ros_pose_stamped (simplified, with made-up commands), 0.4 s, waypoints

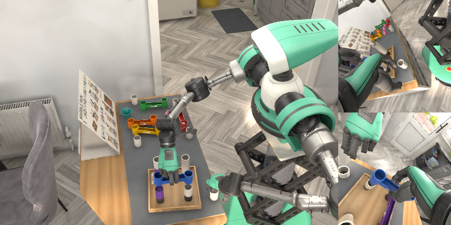R 512 128 886, 0 0 -100, 13 99 0, 20, tips 16 28 124, 24 63 125, 6 63 125, -10 42 56, -22 42 51. L 344 219 849, 0 0 -100, -17 98 0, 46, tips 15 -16 124, 24 -77 125, 6 -78 125, -10 -41 66, -22 -39 59. Base. Camera 647 967 1942, -12 -76 -64, -98 19 -4
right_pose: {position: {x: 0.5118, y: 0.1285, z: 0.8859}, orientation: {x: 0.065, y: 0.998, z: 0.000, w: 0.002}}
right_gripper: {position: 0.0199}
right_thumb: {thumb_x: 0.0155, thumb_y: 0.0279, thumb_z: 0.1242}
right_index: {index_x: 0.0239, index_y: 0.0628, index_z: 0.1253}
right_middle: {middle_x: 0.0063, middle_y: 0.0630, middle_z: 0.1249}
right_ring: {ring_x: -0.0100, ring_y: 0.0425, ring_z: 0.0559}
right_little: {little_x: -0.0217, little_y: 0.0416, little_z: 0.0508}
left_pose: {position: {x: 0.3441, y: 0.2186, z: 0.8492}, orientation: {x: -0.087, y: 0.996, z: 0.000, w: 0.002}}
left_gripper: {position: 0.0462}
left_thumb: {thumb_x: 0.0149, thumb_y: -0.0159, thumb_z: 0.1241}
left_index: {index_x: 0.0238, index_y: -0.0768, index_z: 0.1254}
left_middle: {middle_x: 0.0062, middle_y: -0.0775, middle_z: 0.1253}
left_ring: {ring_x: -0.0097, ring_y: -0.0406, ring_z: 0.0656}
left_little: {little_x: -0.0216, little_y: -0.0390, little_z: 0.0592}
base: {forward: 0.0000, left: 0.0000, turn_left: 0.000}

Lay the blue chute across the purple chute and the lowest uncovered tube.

right_pose: {position: {x: 0.5127, y: 0.1289, z: 0.8699}, orientation: {x: 0.065, y: 0.998, z: 0.011, w: -0.006}}
right_gripper: {position: 0.0051}
right_thumb: {thumb_x: 0.0180, thumb_y: 0.0534, thumb_z: 0.1150}
right_index: {index_x: 0.0218, index_y: 0.0491, index_z: 0.1205}
right_middle: {middle_x: 0.0052, middle_y: 0.0515, middle_z: 0.1202}
right_ring: {ring_x: -0.0103, ring_y: 0.0419, ring_z: 0.0562}
right_little: {little_x: -0.0214, little_y: 0.0416, little_z: 0.0507}
left_pose: {position: {x: 0.3440, y: 0.2187, z: 0.8491}, orientation: {x: -0.087, y: 0.996, z: 0.000, w: 0.002}}
left_thumb: {thumb_x: 0.0150, thumb_y: -0.0163, thumb_z: 0.1241}
left_index: {index_x: 0.0238, index_y: -0.0769, index_z: 0.1254}
left_middle: {middle_x: 0.0062, middle_y: -0.0770, middle_z: 0.1252}
left_ring: {ring_x: -0.0097, ring_y: -0.0406, ring_z: 0.0658}
left_little: {little_x: -0.0213, little_y: -0.0391, little_z: 0.0588}
